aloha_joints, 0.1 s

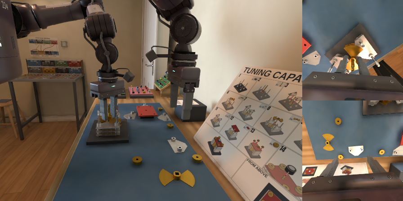R joints 113 20 -122 72 -74 27 -36, 591 -159 994, 0 0 -100, 8 100 0, 85. L joints 108 11 -112 105 -67 12 132, 404 -4 928, 0 0 -100, -78 -63 0, 30. Torso joints 730. Base. Camera 380 -562 1148, 29 91 -29, 96 -29 4
[1.883, 0.189, -1.961, 1.838, -1.173, 0.207, 2.308, 0.27, 1.965, 0.346, -2.126, 1.251, -1.291, 0.474, -0.620, 0.77, 0.730, 0.000, 0.000, 0.000]

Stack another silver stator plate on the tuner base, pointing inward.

[1.885, 0.191, -1.958, 1.844, -1.175, 0.208, 2.310, 0.27, 1.961, 0.342, -2.125, 1.247, -1.288, 0.473, -0.618, 0.77, 0.730, 0.000, 0.000, 0.000]
